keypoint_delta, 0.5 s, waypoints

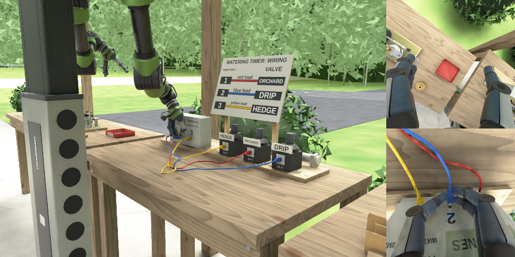R -78 301 1520, 7 98 19, -72 -8 69, 8, tips 0 -13 145, 12 12 146, -12 11 147. L -475 -12 1947, 26 88 39, 93 -12 -35, 126, tips 0 75 145, 12 -74 147, -12 -74 147. Base. Camera 373, 0 17 98, 100 1 0

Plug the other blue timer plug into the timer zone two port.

R516500513494499505505500494t500517493i500486494m500485494 L500500500499500500499500500 B500500500
